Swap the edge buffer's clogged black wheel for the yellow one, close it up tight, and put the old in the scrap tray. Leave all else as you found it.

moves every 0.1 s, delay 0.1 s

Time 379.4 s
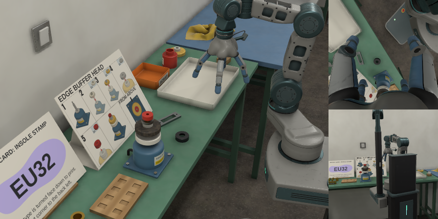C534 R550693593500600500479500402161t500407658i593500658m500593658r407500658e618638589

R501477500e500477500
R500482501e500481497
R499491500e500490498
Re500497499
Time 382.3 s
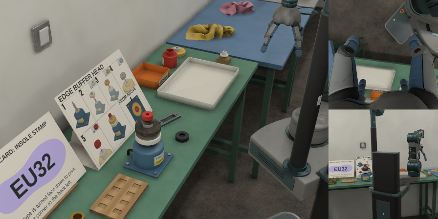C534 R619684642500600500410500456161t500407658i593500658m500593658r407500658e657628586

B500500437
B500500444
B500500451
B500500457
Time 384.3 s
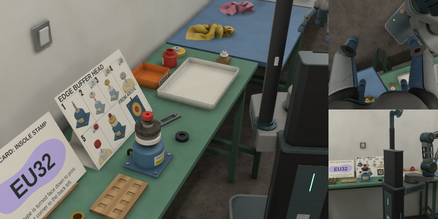C534 R669684680500600500400500508161t500407658i593500658m500593658r407500658e672628611

B502500506
B502500516
B505500526
R499500502 B507500534
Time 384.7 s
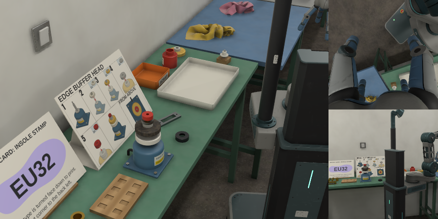C534 R667684683500600500400500506161t500407658i593500658m500593658r407500658e672628616

B508500542
B510500550
B512501557
B513501564
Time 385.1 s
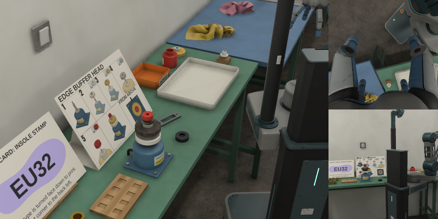C534 R654684691500600500400500493161t500407658i593500658m500593658r407500658e668628626

B514501569
B515501572
B516501576
R499500500 B517501579
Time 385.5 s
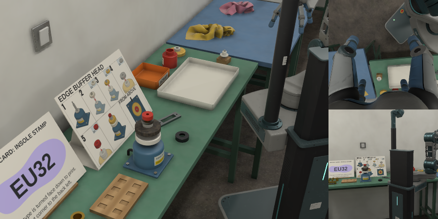C534 R633684699500600500404500472161t500407658i593500658m500593658r407500658e660628639

B517501581
B517501581
B517501580
B516501578
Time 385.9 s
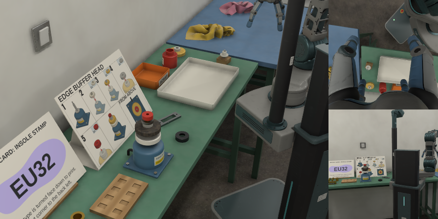C534 R606684703500600500414500449161t500407658i593500658m500593658r407500658e647628651

B516501575
B515501571
B514501566
B512501559
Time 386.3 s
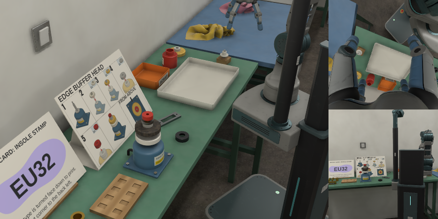C534 R584684702500600500426500433161t500407658i593500658m500593658r407500658e637628658

B511501552
B510501544
R500500501 B508501536
B506500527
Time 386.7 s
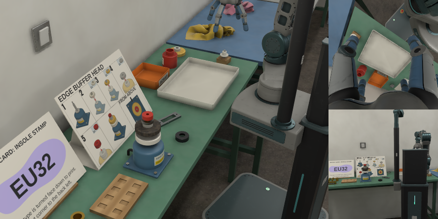C534 R565684696500600500439500421161t500407658i593500658m500593658r407500658e624628663

B504500518
R501500500 B502500509
hold
R501500500
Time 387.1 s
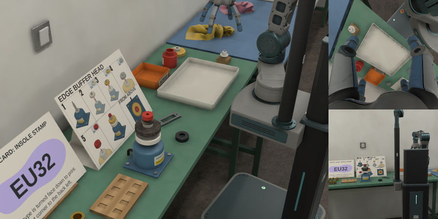C534 R561684695500600500443500418161t500407658i593500658m500593658r407500658e622628664

hold
hold
R496500493500503500500t500507500i493500500m500493500r507500500
R491499484500508500500t500512500i488500500m500488500r512500500
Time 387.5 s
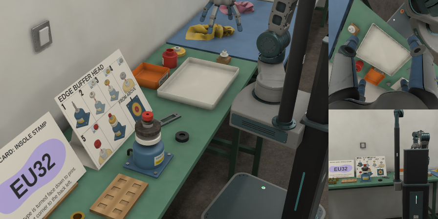C534 R560684694500600500441500419161t500409658i592500658m500591658r408500658e622628663

R485499471500516500500t500511500i489500500m500489500r511500500
R480499462500524500500t500511499i490500499m500490499r510500499e499498511
R476500455499529500500t500511500i489500500m500489500r511500500e494498513
R474501453499531501500t500511500i489500500m500489500r511500500
